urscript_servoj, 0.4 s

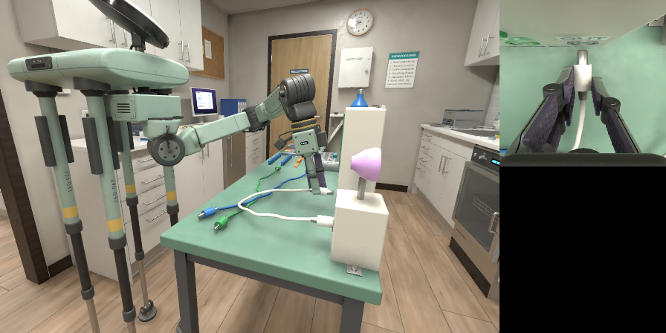R joints -53 104 73 107 -96 -93 -57, 739 -28 949, 26 0 -97, 0 -100 0, 20. Torso joints 589. Base. Camera 796 -627 1154, -37 89 -26, 93 38 0
servoj([-0.9164, 1.8175, 1.2802, 1.8691, -1.6776, -1.6253, -0.9911])
rq_move(213)
set_torso([0.589])
set_base([0.000, 0.000, 0.0000])

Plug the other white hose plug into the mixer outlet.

servoj([-0.8811, 1.8271, 1.3075, 1.7953, -1.6706, -1.6112, -0.9514])
rq_move(255)
